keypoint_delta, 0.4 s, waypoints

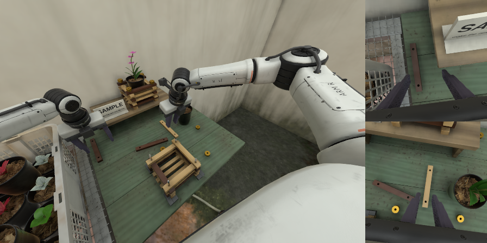R -54 416 437, -20 95 24, 77 0 64, 32. L -373 448 333, -13 98 16, 77 0 64, 89. Base. Camera 1304, 0 68 73, 100 0 0

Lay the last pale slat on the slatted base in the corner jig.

R497531510495497506495497506 L500500500 B500500500
